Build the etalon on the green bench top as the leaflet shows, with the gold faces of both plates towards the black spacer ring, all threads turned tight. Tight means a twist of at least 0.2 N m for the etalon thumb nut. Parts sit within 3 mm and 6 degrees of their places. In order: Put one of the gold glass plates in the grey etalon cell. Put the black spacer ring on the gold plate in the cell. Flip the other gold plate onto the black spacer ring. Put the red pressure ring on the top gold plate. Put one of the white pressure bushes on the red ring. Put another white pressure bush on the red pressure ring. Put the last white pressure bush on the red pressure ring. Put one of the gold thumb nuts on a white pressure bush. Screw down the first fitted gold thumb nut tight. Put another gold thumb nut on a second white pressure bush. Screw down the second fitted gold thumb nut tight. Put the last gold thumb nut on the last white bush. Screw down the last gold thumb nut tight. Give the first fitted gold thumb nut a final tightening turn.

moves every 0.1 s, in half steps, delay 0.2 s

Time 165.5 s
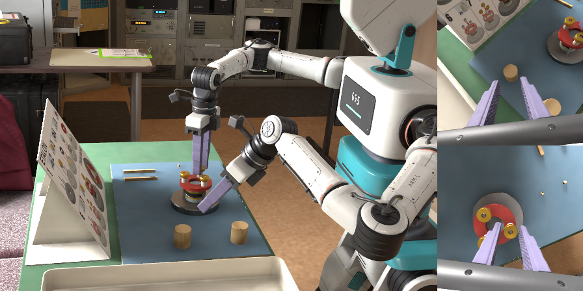C522 R499663602500600500519500598036e537593667 L504653534448582526545500589041e579618456

R500500500500394500500
R500500500500392500500
R500500500500392500500
R500500500500394500500
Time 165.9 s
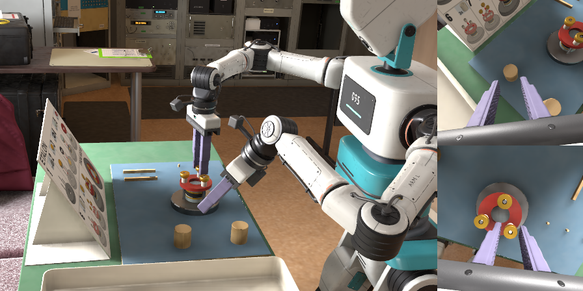C522 R499663602500600500441500580036e537594667 L504653534448582526545500589041e579618456

R500500500500394500500
R500500500500394500500e502494502
R500500500498394500500
R500500500498392500500
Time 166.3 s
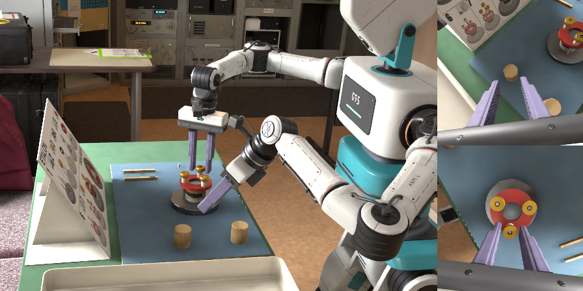C522 R499663602500600500401500511036e537595667 L504653534448582526545500589041e579618456

R500500500500392500500
R500500500500394500500
R500500500500394500500
R500500502500394500500
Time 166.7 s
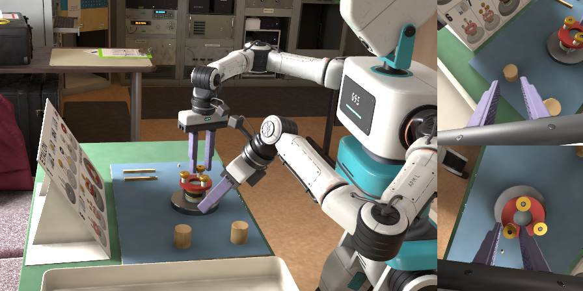C522 R499663602500600500424500435036e537595667 L504653534448582526545500589041e579618456

R500500500500394500500
R500500500500392500500e502496502
R500500500500392500500
R500500500500402500500
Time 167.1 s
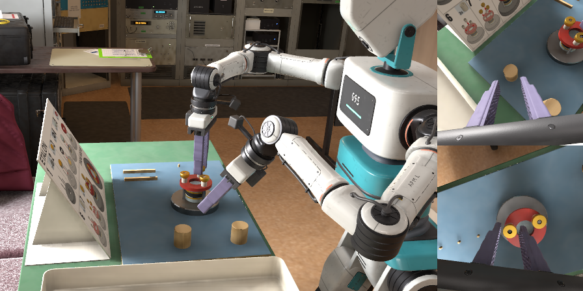C522 R499663602500600500497500400036e537596667 L504653534448582526545500589041e579618456

R500500500500440500500
R500500500500480500500
hold
R500500500500500500478
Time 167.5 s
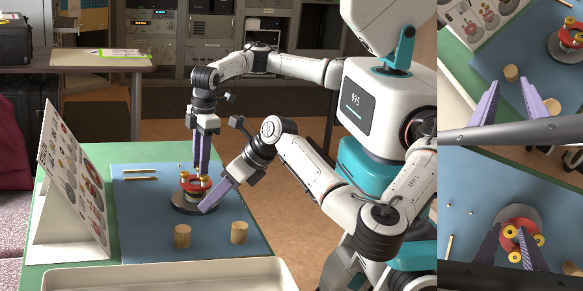C522 R499663602501600500543499410036e537596667 L504653534448582526545500589041e579618456

hold
hold
hold
hold
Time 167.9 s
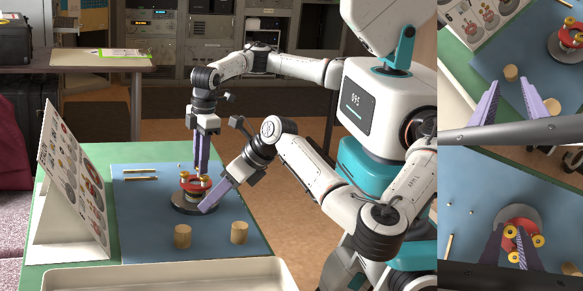C522 R499663602501600500543499410026e537596667 L504653534448582526545500589041e579618456

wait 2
R500500498500546500500
R500500498500592500500
R500500498500606500500
R500500498500606500500
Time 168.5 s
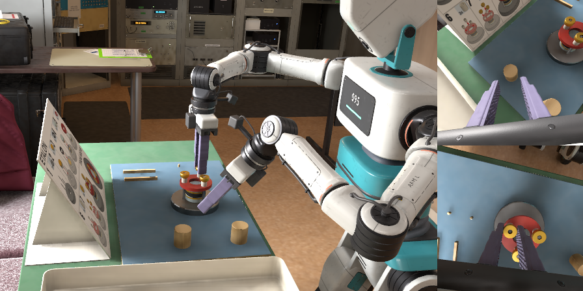C522 R499663602500600500510500400026e537596667 L504653534448582526545500589041e579618456

R500500498500606500500e500494500
R500500498500606500500
R500500498500606500500
R500500498500606500500
